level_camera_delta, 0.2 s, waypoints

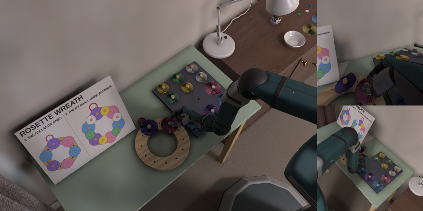R 55 1281 633, -79 59 -15, -19 -1 98, 11, tips 15 28 124, 15 63 126, 7 45 63. Base. Camera 2132, 0 87 49, 100 1 0

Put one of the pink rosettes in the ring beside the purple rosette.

R526484498500502499517t500489500i500513500m500499506 B500500500
